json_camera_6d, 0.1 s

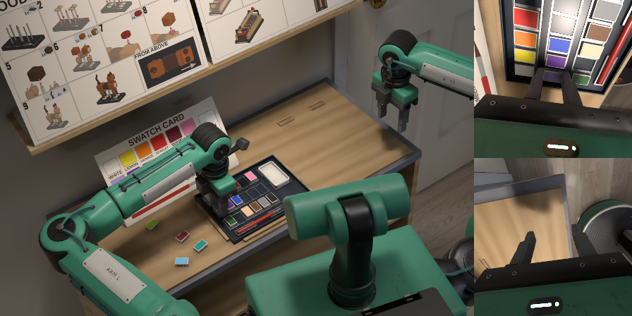R 377 -93 1792, 8 72 69, 55 55 -63, 60. L -42 115 1752, 7 72 70, 54 56 -63, 29. Base. Camera 1331, -8 -71 -70
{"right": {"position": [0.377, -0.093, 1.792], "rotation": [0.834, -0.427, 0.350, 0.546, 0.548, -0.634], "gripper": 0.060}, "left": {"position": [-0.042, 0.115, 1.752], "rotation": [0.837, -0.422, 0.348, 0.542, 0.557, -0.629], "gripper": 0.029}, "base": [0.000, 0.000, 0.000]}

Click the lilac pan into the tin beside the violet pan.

{"right": {"position": [0.377, -0.093, 1.794], "rotation": [0.834, -0.428, 0.349, 0.546, 0.546, -0.635], "gripper": 0.060}, "left": {"position": [-0.041, 0.122, 1.759], "rotation": [0.837, -0.424, 0.346, 0.542, 0.554, -0.632], "gripper": 0.018}, "base": [0.000, 0.000, 0.000]}
